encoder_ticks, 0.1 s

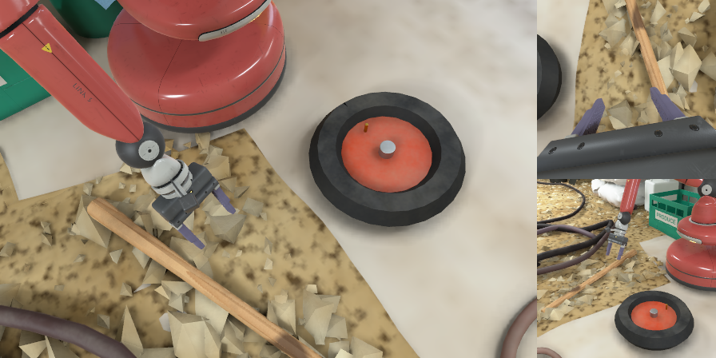R joints 61 63 30 111 -152 3 -94, 520 -230 172, 45 14 -88, 29 -96 -1, 80. Torso joints 87. Camera 861 -244 915, -43 18 -88, 55 83 -9
2743,2763,2392,3310,317,2077,979,80,87

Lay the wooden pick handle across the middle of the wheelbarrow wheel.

2850,2850,2432,3228,243,2017,905,80,87
